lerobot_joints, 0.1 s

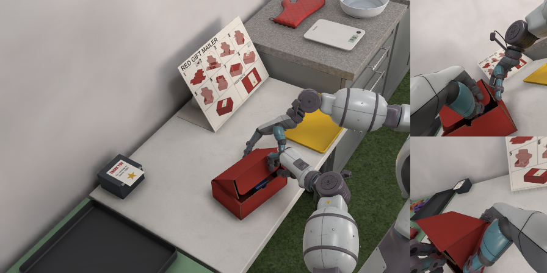R joints 24 28 -20 97 66 -59 31, 616 -87 76, -25 77 -59, 96 12 -26, 116, tips 25 -7 153, 30 132 152, 5 126 154. L joints 25 33 -61 122 -41 -57 71, 532 -30 125, 60 -15 -79, -77 18 -62, 7, tips 21 -45 153, 30 -73 155, 6 -71 154. Torso joints 540. Base. Camera 22 942 1338, 46 -55 -69, -81 -58 -8
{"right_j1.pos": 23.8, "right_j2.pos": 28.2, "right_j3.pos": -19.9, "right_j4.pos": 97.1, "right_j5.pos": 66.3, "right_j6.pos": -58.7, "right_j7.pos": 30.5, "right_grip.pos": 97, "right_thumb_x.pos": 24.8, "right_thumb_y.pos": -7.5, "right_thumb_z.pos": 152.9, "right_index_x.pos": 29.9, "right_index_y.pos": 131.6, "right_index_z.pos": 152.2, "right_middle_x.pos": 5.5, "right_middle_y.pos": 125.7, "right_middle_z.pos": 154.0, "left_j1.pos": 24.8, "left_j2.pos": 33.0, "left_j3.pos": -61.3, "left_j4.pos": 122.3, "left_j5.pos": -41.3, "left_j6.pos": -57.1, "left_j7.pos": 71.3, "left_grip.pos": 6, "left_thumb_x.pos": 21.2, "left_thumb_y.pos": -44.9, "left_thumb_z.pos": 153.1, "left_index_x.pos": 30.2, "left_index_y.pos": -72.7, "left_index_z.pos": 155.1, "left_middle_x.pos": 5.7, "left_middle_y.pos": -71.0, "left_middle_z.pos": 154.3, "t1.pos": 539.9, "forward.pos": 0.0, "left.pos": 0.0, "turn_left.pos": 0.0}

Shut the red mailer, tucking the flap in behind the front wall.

{"right_j1.pos": 23.7, "right_j2.pos": 28.1, "right_j3.pos": -20.0, "right_j4.pos": 97.0, "right_j5.pos": 66.1, "right_j6.pos": -58.5, "right_j7.pos": 30.2, "right_grip.pos": 84, "right_thumb_x.pos": 21.8, "right_thumb_y.pos": -0.9, "right_thumb_z.pos": 154.0, "right_index_x.pos": 29.9, "right_index_y.pos": 130.5, "right_index_z.pos": 152.7, "right_middle_x.pos": 5.5, "right_middle_y.pos": 121.3, "right_middle_z.pos": 154.6, "left_j1.pos": 23.7, "left_j2.pos": 33.2, "left_j3.pos": -61.5, "left_j4.pos": 121.2, "left_j5.pos": -42.8, "left_j6.pos": -55.9, "left_j7.pos": 72.2, "left_grip.pos": 6, "left_thumb_x.pos": 21.0, "left_thumb_y.pos": -44.9, "left_thumb_z.pos": 153.5, "left_index_x.pos": 30.2, "left_index_y.pos": -71.6, "left_index_z.pos": 155.1, "left_middle_x.pos": 5.6, "left_middle_y.pos": -72.2, "left_middle_z.pos": 155.6, "t1.pos": 539.5, "forward.pos": -0.1, "left.pos": 0.0, "turn_left.pos": 0.0}
